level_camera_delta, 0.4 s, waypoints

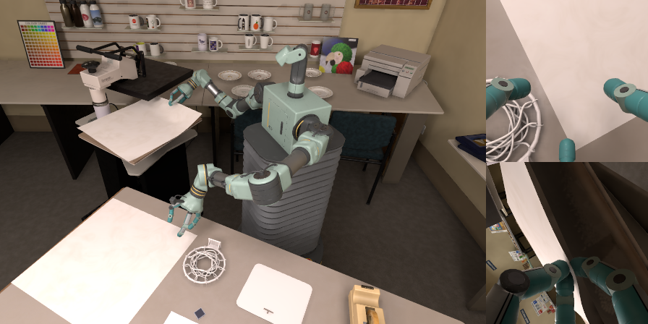R -403 854 1641, -71 52 -48, 71 54 -46, 0, tips 0 -6 146, 9 6 148, -7 2 148. L -223 935 789, -44 84 -32, -85 -27 46, 80, tips 0 48 147, 41 -23 147, -42 -24 147. Base. Camera 1054, 1 61 79, 100 -2 0

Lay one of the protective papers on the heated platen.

R502500504500500500533t500482500i512506498m486511499 L500500501501500500500t500500500m500499500 B500500500
